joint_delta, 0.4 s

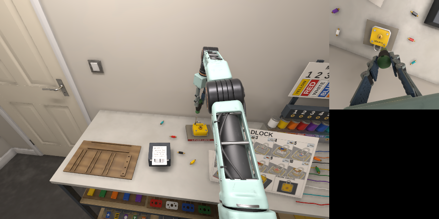R joints -7 62 -13 35 12 81 140, 726 33 253, 4 1 -100, -63 78 -2, 31. Torso joints 446. Base. Camera 6 146 773, 77 10 -64, 13 -99 0

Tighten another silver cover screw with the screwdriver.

R512496538471463527209469 B500500500
